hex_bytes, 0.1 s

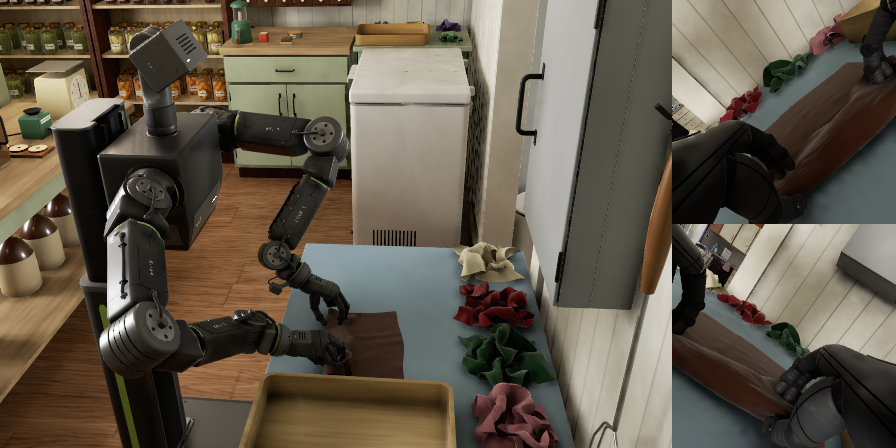R -39 893 1071, 43 89 18, 90 -44 2, 23, tips 13 24 103, 19 59 105, 5 60 104, -8 34 53, -18 33 48. L -36 900 1215, 18 98 -12, -98 19 9, 24, tips 13 -22 104, 20 -59 105, 5 -58 105, -8 -34 55, -18 -33 50. Base. Camera 1675, -1 47 88, 100 3 0

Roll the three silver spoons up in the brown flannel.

7FA807802800800800E0D7FE8197F97FE7EA7FB8007F17FF8018007EF7FF8007F17FE7FC802800800800C627FB82180C80080080080080080080080080080180780C800800800
